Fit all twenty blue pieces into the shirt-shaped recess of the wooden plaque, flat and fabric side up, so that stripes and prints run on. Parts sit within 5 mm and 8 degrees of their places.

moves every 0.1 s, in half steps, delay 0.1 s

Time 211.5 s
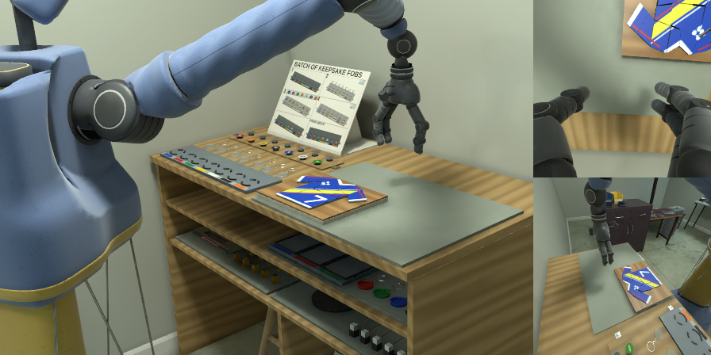C520 R587637691499600501441499581100t500438676i515560678m485560678e542523594

Re497494508
hold
hold
R492508502
R483522506
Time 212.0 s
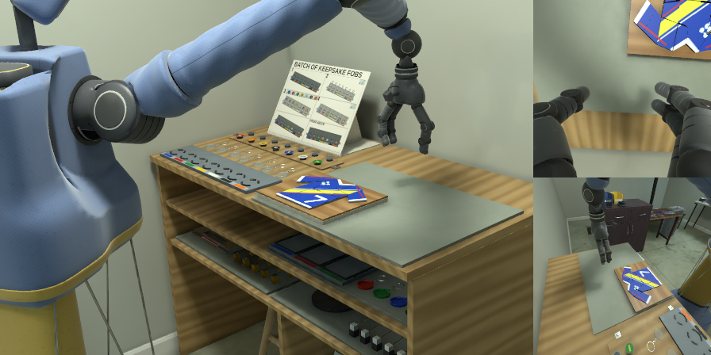C520 R589638689500600500441500581100t500438676i515560678m485560678e541521594

R456528515
R428528527
R404528536502502499500
R392530543503500501500
R387532543504500503500
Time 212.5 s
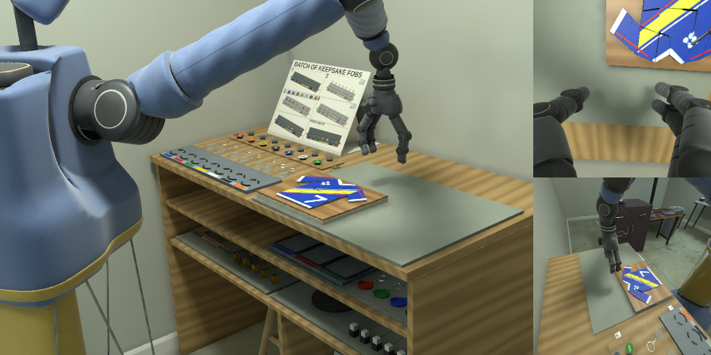C520 R570647697500600500441500581100t500438676i515560678m485560678e542523597

R388534544504500504500
R388532544505500506500
R388530544507500505500
R387526543506500504500
R391524541506500504500
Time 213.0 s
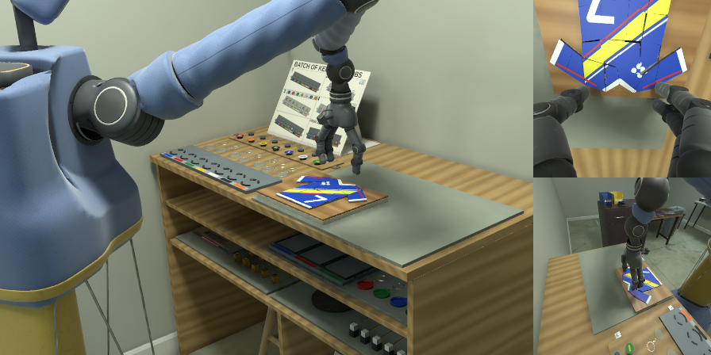C520 R540656710498600504442496581100t500438676i515560678m485560678e543524607

R409524536505500506500
R431524528
R459520516504500504500
R479514506
R493508499
